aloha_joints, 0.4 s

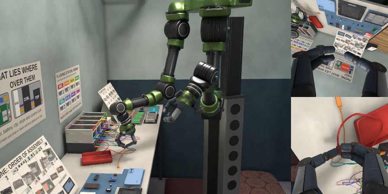R joints -18 9 78 19 -110 46, 469 -78 74, 15 -10 -98, 90 -39 18, 3, tips 0 -11 129, 12 10 130, -12 10 131. L joints 55 3 131 27 -95 -136, 425 451 396, 56 -47 -68, 41 87 -26, 20, tips 0 19 129, 12 -18 130, -12 -18 131. Torso joints 779. Base. Camera 812 1474 735, -29 -93 -23, -95 30 -3
[0.965, 0.061, 2.291, 0.478, -1.655, -2.369, 0.16, 0.000, 0.019, 0.129, 0.012, -0.018, 0.130, -0.012, -0.018, 0.131, -0.318, 0.166, 1.357, 0.336, -1.919, 0.796, 0.03, 0.000, -0.011, 0.129, 0.012, 0.010, 0.130, -0.012, 0.010, 0.131, 0.779, 0.000, 0.000, 0.000]

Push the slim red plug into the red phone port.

[0.963, 0.061, 2.290, 0.476, -1.654, -2.369, 0.16, 0.000, 0.020, 0.130, 0.012, -0.018, 0.130, -0.012, -0.018, 0.130, -0.380, 0.029, 1.680, -0.110, -1.933, 0.195, 0.00, 0.000, 0.000, 0.121, 0.012, 0.001, 0.125, -0.012, 0.001, 0.126, 0.779, 0.000, 0.000, 0.000]
